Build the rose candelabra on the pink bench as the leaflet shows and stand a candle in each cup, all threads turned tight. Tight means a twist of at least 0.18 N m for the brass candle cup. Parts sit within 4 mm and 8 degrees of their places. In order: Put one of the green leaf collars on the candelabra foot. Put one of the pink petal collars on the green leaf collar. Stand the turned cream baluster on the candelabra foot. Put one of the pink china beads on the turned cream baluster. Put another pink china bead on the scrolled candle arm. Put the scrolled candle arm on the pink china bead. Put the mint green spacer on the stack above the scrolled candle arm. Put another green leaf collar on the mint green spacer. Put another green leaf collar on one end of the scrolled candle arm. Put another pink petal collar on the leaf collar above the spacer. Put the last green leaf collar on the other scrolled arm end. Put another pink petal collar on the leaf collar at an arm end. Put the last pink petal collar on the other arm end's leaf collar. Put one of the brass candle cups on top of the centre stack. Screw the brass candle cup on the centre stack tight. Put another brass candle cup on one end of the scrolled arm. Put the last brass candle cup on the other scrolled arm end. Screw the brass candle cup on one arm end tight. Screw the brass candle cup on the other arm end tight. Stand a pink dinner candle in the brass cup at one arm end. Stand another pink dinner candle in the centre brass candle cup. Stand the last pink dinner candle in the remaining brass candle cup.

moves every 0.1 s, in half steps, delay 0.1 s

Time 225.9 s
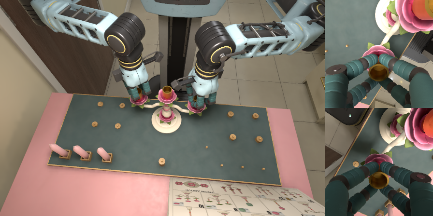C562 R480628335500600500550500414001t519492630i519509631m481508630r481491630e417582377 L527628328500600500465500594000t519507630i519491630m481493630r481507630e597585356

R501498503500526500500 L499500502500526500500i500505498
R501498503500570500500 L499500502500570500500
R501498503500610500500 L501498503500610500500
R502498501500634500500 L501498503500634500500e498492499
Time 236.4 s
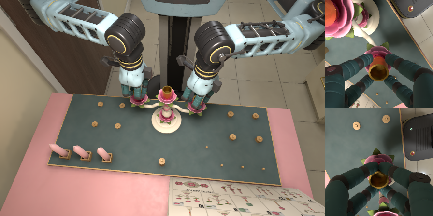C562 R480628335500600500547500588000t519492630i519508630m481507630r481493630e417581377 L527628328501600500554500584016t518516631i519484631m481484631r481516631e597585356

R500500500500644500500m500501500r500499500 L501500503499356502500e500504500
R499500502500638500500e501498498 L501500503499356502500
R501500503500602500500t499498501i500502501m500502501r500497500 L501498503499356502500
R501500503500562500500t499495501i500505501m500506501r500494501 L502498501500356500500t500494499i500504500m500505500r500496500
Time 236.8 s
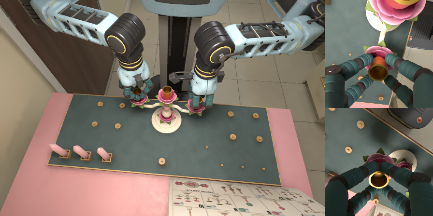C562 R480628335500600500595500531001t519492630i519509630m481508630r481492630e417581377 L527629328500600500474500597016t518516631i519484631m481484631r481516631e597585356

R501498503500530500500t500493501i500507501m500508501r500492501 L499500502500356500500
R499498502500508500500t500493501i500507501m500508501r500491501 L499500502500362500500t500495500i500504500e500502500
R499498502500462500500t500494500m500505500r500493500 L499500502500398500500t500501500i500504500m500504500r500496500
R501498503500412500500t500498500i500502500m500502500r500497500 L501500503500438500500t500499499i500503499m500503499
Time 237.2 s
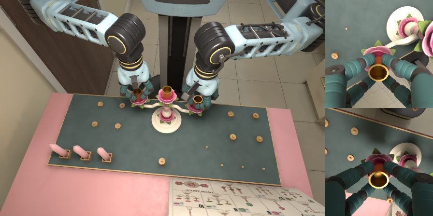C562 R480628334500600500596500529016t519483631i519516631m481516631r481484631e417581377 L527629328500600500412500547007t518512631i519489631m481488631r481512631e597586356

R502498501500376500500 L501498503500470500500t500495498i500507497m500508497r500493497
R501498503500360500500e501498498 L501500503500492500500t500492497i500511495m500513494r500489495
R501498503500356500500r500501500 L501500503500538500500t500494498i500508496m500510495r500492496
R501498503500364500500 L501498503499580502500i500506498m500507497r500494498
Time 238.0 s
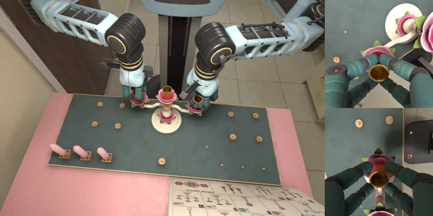C562 R480628334500600500516500599016t519484631i519516631m481516631r481484631e417581377 L527629328500600500430500572000t519507629i519492629m481493629r481507629e597586356

Lm500505498
Lr500496499
R501498503500474500500 L501498503500526500500
R501498503500430500500 L501498503500570500500
R501498503500388500500 L501498503500612500500
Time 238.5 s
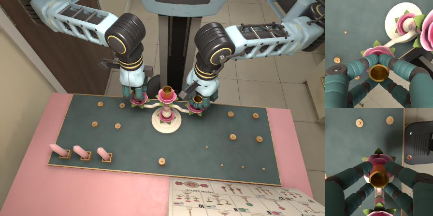C562 R480628334500600500509500600016t519484631i519516631m481516631r481484631e417581377 L527629328500600500435500576000t519507629i519492630m481493630r481508629e597586356

R501500503500366500500 L501498503499634502500e498496499
R501500503500358500500 L501498503499642502500t499496499i500507497m500507497r500494497
R501498503500356500500 L501498503500644500500i500508497m500508497r500493497
R501498503500356500500e498498499 L501498503500644500500i500509496m500508496
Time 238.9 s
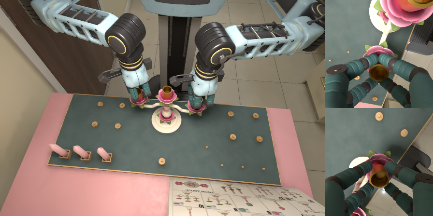C562 R480628334500600500439500579016t519484631i519516631m481516631r481484631e417582377 L527629328500600500504500600000t519507629i519492630m481493630r481508629e597585357

R501498503500356500500 L501498503498644499500i500508497m500508497e498494499
R501498503500356500500 L501498503500644500500i500507498m500507498r500494498
R501498503501356498500 L501498503500646500500t499497499i500506498m500505498r500495499
R499498502501356498500 L501498503500646500500t499498499i500505498r500496499
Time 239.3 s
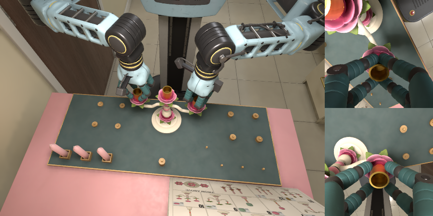C562 R480628335499600500400499508016t519484631i519516631m481516631r481484631e417581377 L527629328500600500577500564000t519506630i519492630m481493630r481507629e597585356

R499500502501356498500 L501500503498646499500t499499499i500504498m500504498r500497499e500496500
R501500503498354499500 L501500503498644499500t499500500i500502499m500502499r500499499
R501500503498354499500 L501500503498644499500i500501500m500501500
R501498503500356500500 L501500503500644500500r500499500
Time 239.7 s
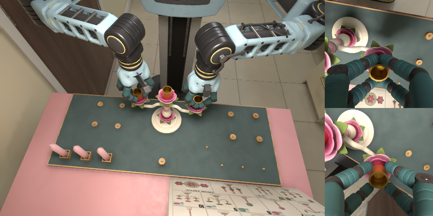C562 R480628335500600500427500431016t519484631i519516631m481516631r481484631e417582377 L527629328500600500599500486000t519508630i519492630m481493630r481508630e597584356

R501498503500356500500 L501500503500644500500i500502499m500502499e500498500
R502498501500356500500t500505500i500495500m500495500r500505500 L501500503500644500500i500502499
R501500503500356500500 L501500503498644499500m500501499
R501500503500380500500t500505500i500495500m500495500 L501500503498644499500i500501500r500499500
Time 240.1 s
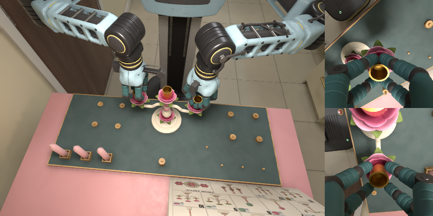C562 R480628335500600500513500401010t519487631i519513631m481513631r481487631e417582377 L527629328500600500547500412000t519508630i519492630m481493630r481508630e597584356

R501500503500424500500t500502499i500497499m500497499r500502499 L501500503498646499500t499500500e498492499
R502498501500464500500t500505498i500493497m500493497r500507497e501494498 L501500503500646500500
R502500501500486500500t500507497i500489495m500489495r500511495 L501500503500646500500
R501500503500490500500t500505498i500492497m500492497r500508497 L501498503500622500500t500501500i500500499m500499500r500501500
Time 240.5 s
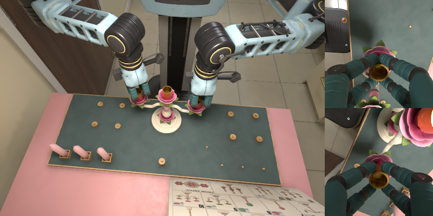C562 R480628335500600500545500411003t519490630i519509630m481510630r481490630e417582377 L527629328500600500476500403000t519508630i519492630m481493630r481508630e597583356

R501500503500490500500 L501498503500580500500t500504500i500497500m500496500r500504500
R501500503500516500500r500506498 L501498503500542500500t500507501i500493501m500493501r500507501
R501500503500562500500 L501498503500520500500t499507501i500493501m500492501r500507501
R501500503500608500500 L501498503500488500500t499506501i500493501m500493501r500506501
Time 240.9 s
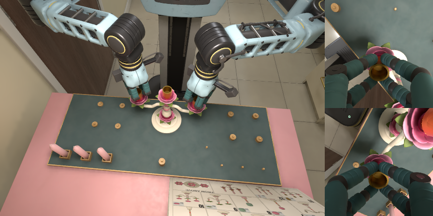C562 R480628335500600500544500410000t519492630i519507629m481508630r481492629e417582378 L527629328500600500435500424008t519513631i519488631m481488631r481512631e597583356

R501500503500634500500t500503499i500494498m500493497r500506498 L499498502500438500500t500503500m500496500
R501500503500642500500t500504498i500493497m500492496r500507497 L500498500500392500500t500501500i500498500m500499500
R501500503500644500500t500505498i500492496m500490496r500509496 L502498501500366500500
R501500503500644500500i500492496 L501500503500358500500i500501500e500500500
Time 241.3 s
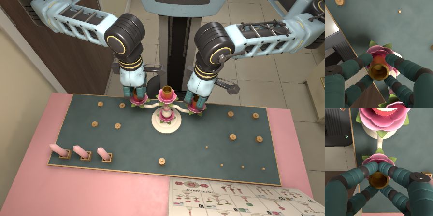C562 R480628334500600500462500408000t519492629i519506629m481508630r481493629e417582377 L527629328500600500476500403017t519516631i519483631m481484631r481516631e597584356

R501498503500644500500t499505498m500490496 L502500504500356500500
R501498503499644502500e501494498 L501498503500356500500
R501498503499646502500 L501498503500354500500
R502498501499646502500 L501498503500354500500
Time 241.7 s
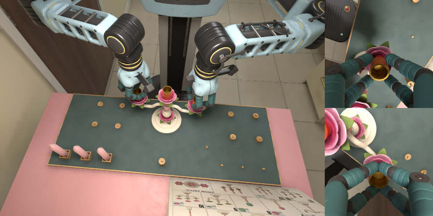C562 R480628335500600500410500456000t519493629i519506629m481507630r481493629e417582377 L527629328500600500546500411016t518516631i519484631m481484631r481516631e597584356

R502498501500646500500 L501500503500356500500
R502498501500644500500 L502500501500356500500e500500500
R502498501500644500500 L502500501500356500500
R502498501500644500500 L502498501500356500500
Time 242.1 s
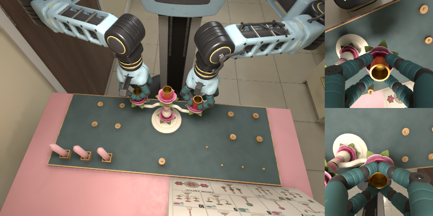C562 R480629335500600500407500538000t519493629i519506629m481507630r481494629e417582377 L527629328500600500597500475016t518516631i519484631m481484631r481517631e597584356

R501498503499644502500e498496499 L502498501500356500500
R501498503499644502500 L502498501500356500500
R501498503499644502500 L502500501499356502500
R502498501500646500500 L501500503499356502500e500500500
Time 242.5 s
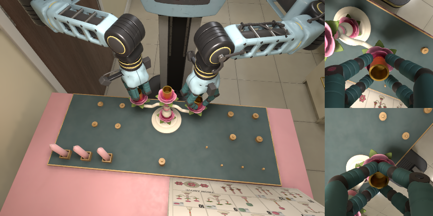C562 R480629335500600500475500597000t519493629i519506629m481507630r481494629e417581377 L527629328500600500577500563016t518516631i519484631m481484631r481517631e597585356

R502498501500646500500 L501500503499356502500
R502498501500646500500 L501498503500354500500
R501498503500644500500 L501498503500354500500
R501498503500644500500 L501500503500356500500e500500500
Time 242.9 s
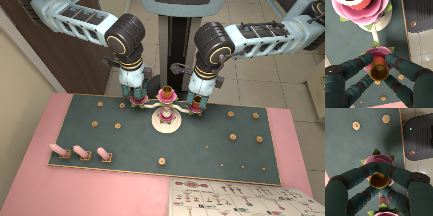C562 R480629335500600500547500588000t519493629i519506629m481507630r481494629e417582377 L527629328500600500515500599016t518516631i519484631m481484631r481517631e597585356

R501498503500644500500i500493497m500492496r500507497e498496499 L501500503499356502500
R501498503500622500500t500503499i500495498m500493497r500505498 L501500503499356502500t500495500i500505500m500505500r500494500
R501498503500582500500t500498500i500501500m500500499r500499500 L501498503499356502500
R501498503500544500500t500493502i500508502m500506501r500493502 L501498503500378500500t500495500i500505500m500505500
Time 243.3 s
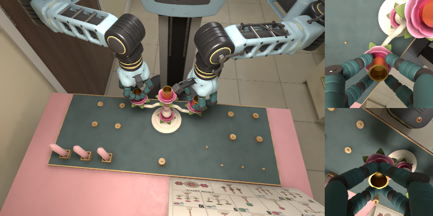C562 R480629335500600500595500531000t519493629i519506629m481507630r481493629e417581378 L527629328500600500437500578012t518514631i519486631m481486631r481515631e597585356

R499496502500520500500t499492502i500510502m500509501r500491502 L501500503500418500500t500498499i500503499m500503499r500497499
R499496502500486500500t499492502i500511503m500509502r500490502 L501500503500456500500t500496498i500507497m500507497r500493497
R501498503500436500500i500509501r500492501 L501500503500480500500t500493497i500511495m500511495r500489495
R502498501500416500500t500499500i500503501m500502501r500497501 L501500503500490500500t500493497i500512495m500512495r500488495
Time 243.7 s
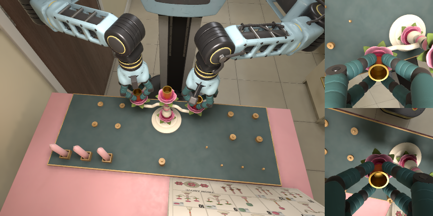C562 R480628335500600500597500523015t518484631i519515631m481515631r481485631e417581378 L527629328500600500409500541004t518510630i519490630m481490630r481509630e597586356

R502500501500436500500r500499500
Ri500499500m500499500r500501500
hold
hold
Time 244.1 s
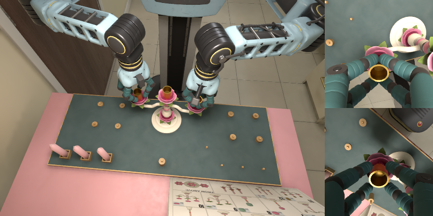C562 R480628334500600500584500554017t518484631i519517632m481516632r481483631e417581377 L527629328500600500407500538000t519507629i519492630m481493629r481508630e597586356

hold
R499498504500454500500 L501498503500546500500
R499498504500406500500 L501498503500592500500
R501498503500370500500i500499500 L501498503500630500500
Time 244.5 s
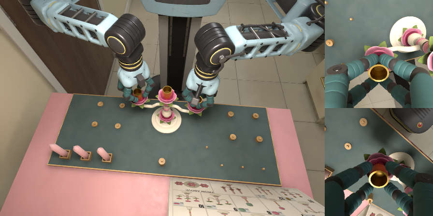C562 R480628335500600500571500571017t518484631i519517631m481516632r481483631e417581377 L527629328500600500417500556000t519507629i519492630m481493629r481508630e597586356

R501498503500358500500 L501498503500640500500e498494499
R501500503500356500500e502498497 L501498503500644500500
R501500503500356500500 L501498503500644500500
R501498503498356499500 L501498503500644500500
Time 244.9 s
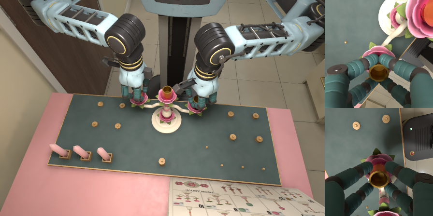C562 R480628335500600501496499600016t518484631i519516631m481516632r481483631e417581377 L527629328500600500484500599000t519507629i519492630m481493629r481508630e597585356

R501498503498356499500 L501498503500644500500
R501498503498356499500 L501498503500644500500e500498500
R499500502500356500500 L501498503500646500500
R499498502500356500500 L501498503500646500500
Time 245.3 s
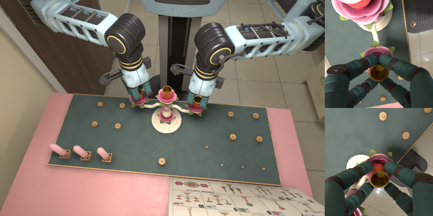C562 R480628334500600500431500572016t518484631i519516631m481516632r481483631e417582377 L527629328500600500553500585000t519507629i519492630m481493629r481508630e597585356

R501498503500356500500 L501498503500646500500e498492499
R501498503500356500500 L501498503500644500500
R501500503500354500500e501496498 L501498503500644500500
R501500503500354500500 L501498503500644500500
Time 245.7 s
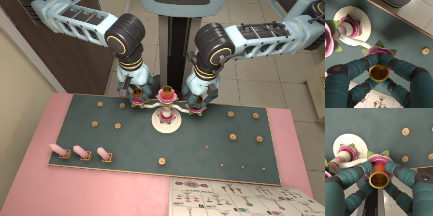C562 R480628334500600500401500487016t518484631i519516631m481516632r481483631e417582377 L527629328500600500600500507000t519507629i519492630m481493629r481508630e597584356

R501498503500356500500 L501498503500644500500
R501498503500356500500 L501498503498644499500
R501498503500356500500 L501498503498644499500
R501500503500356500500 L501498503498646499500e500498500
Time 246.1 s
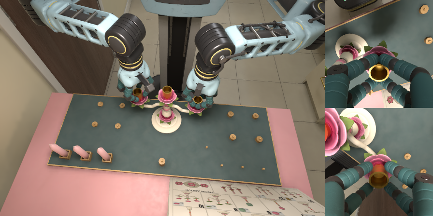C562 R480628334500600500435500424016t518484631i519516631m481516632r481483631e417581377 L527629328500600500579500439000t519507629i519492630m481493629r481508630e597584356

R501500503501356498500t500505500i500494500m500494500r500506500 L501498503500646500500
R501498503501356498500 L501498503500644500500
R501498503500362500500t500505500r500506500 L501498503500644500500e498492499
R501498503500398500500t500503499i500495498m500495498r500505498 L501498503500644500500
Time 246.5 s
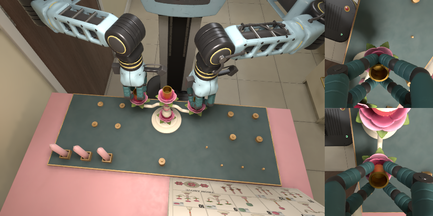C562 R480628335500600500512500401008t518488631i519512631m481512632r481488631e417582377 L527629328500600500507500400000t519507629i519492630m481493629r481508630e597584356

R501500503500438500500t500505497i500491496m500491496r500509496 L501498503498638499500
R501500503500470500500t500506497i500489495m500489495r500510495 L501498503500602500500t500499499i500505497m500504498r500495497
R501500503500492500500t500504498i500493497m500493497r500507497 L501498503500562500500t500504501i500498500m500496501r500502500
R501500503500538500500 L501496503500530500500t500508502i500492501m500491502r500508501
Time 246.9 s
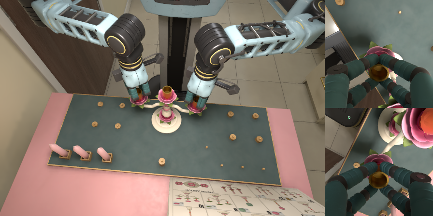C562 R480629334500600500548500412000t519492629i519508630m481507630r481491630e417582377 L527629328500600500440500420000t519508629i519492630m481493629r481508630e597583356

R501500503500588500500i500494497e501494498 L501496503499508502500t500508502i500492501m500491502r500508501
R501500503500624500500t500503499i500493497m500494497r500507497 L501496503499462502500t499507502i500492501m500491502r500508501
R501498503500640500500t500504499i500492497m500492497r500508497 L501498503500412500500t500503501i500496501m500496501r500504501
R501498503500644500500t500505498i500491496m500491496r500509496 L501500503500376500500i500499500m500499500r500501500
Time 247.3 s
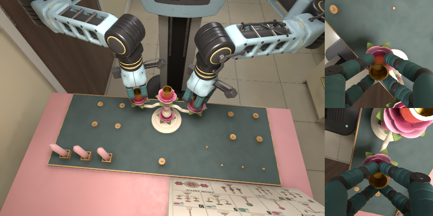C562 R480629335500600500502500400000t519492629i519507630m481508630r481492630e417582377 L527629328500600500442500418017t519516631i519484631m481484631r481516631e597583356

R501498503500644500500m500490495 L501500503500360500500t500499500e498498499
R501498503499644502500i500491496 L501500503500356500500i500501500r500499500
R501498503499644502500i500492496m500491496e503498499 L502498501500356500500
R501498503499644502500i500492497r500508497 L502498501500356500500
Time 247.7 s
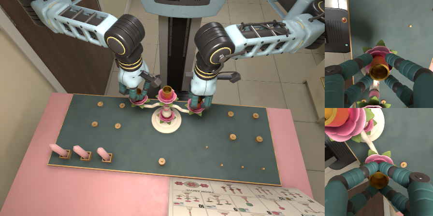C562 R480629335500600500428500431000t519492629i519507630m481507630r481493630e417582377 L527629328500600500518500402016t519516631i519484631m481484631r481517631e597583356

R501498503498646499500m500492497 L502498501500356500500
R502500501498646499500t499504499 L501500503500356500500
R502498501500646500500i500493497r500507497 L501500503500356500500
R502500501500644500500t499503499m500493497 L501500503500356500500
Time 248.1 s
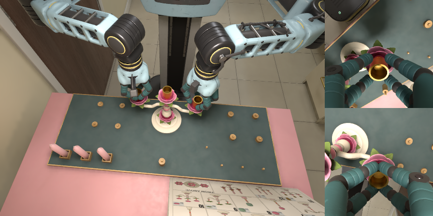C562 R480629335500600500400500507000t519492630i519507630m481507630r481493630e417582378 L527629328500600500585500447016t519516631i519484631m481484631r481516631e597584356

R502500501500644500500t500503499i500495497m500494497r500505497 L502500501500356500500e500500500
R502500501500644500500t500502499i500496498m500495498r500504498e501494498 L502498501499356502500
R501500503500644500500i500497498m500496498r500503498 L502498501499356502500
R501498503500644500500t500501500r500503499 L501500503499354502500
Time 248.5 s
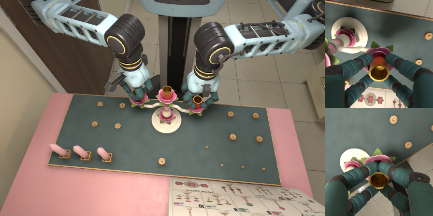C562 R480629335500600500438500579000t519492630i519507630m481508630r481493630e417581378 L527629328500600500596500527016t519516631i519484631m481484631r481516631e597583356

R502498501500644500500 L501500503502354501500
R502498501500646500500t499502499i500495498m500494498r500505498 L501500503502356501500
R502500501500646500500 L502498501500356500500
R501500503500646500500m500495498r500504498 L502498501500356500500e500500500
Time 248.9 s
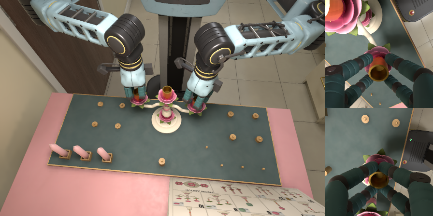C562 R480629335500600500517500599000t519492630i519507630m481508630r481492630e417582378 L527629328500600500545500589016t519516631i519484631m481484631r481516631e597585356

R502500501502644501500t500502499 L501498503499356502500
R502500501502644501500 L501500503499356502500
R502498501500638500500i500496498 L501500503500356500500t500494500i500505500m500505500r500495500
R501498503500602500500t500501500i500499500m500498500r500501500e501496498 L502500501500356500500
